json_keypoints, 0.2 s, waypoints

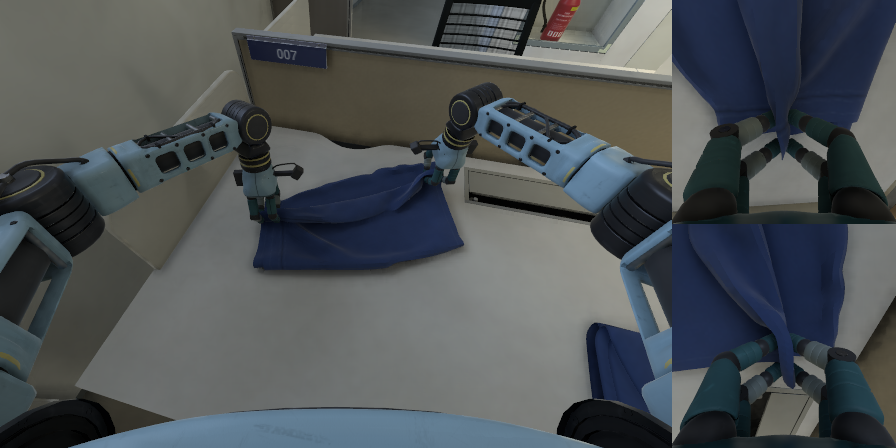R 627 -250 801, 17 1 -98, 98 6 17, 0, tips 19 -9 129, 19 7 128, -19 8 129, -19 -7 129. L 507 156 792, -23 -2 -97, -97 -7 23, 1, tips 19 9 129, 19 -8 128, -19 -7 128, -19 7 129. Base. Head 0 55. Camera 127 0 1310, 57 0 -82, 0 -100 0
{"right": {"points": [606.2, -251.5, 918.8, 617.3, -250.4, 798.9, 636.9, -249.1, 802.4], "thumb": [18.5, -8.9, 128.8], "index": [18.6, 6.8, 128.0], "middle": [-18.6, 7.8, 128.7], "ring": [-18.6, -7.0, 128.9]}, "left": {"points": [533.9, 158.0, 909.0, 496.4, 155.1, 794.6, 516.9, 156.6, 789.7], "thumb": [18.5, 9.1, 129.1], "index": [18.6, -8.3, 128.0], "middle": [-18.6, -7.3, 128.3], "ring": [-18.6, 7.4, 128.5]}, "base": [0.0, 0.0, 0.000], "head": [0.000, 0.962]}

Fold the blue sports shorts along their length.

{"right": {"points": [634.4, -249.0, 896.2, 645.8, -249.0, 776.4, 665.5, -247.7, 779.9], "thumb": [18.3, 14.6, 114.1], "index": [18.6, -25.9, 103.1], "middle": [-18.6, -26.7, 102.0], "ring": [-18.6, 27.7, 101.4]}, "left": {"points": [552.0, 159.7, 893.7, 512.9, 157.0, 779.9, 532.2, 158.3, 775.0], "thumb": [18.5, -15.6, 113.5], "index": [18.6, 25.3, 103.3], "middle": [-18.6, 25.9, 102.8], "ring": [-18.6, -26.3, 102.6]}, "base": [-0.4, 0.3, 0.000], "head": [0.000, 0.960]}
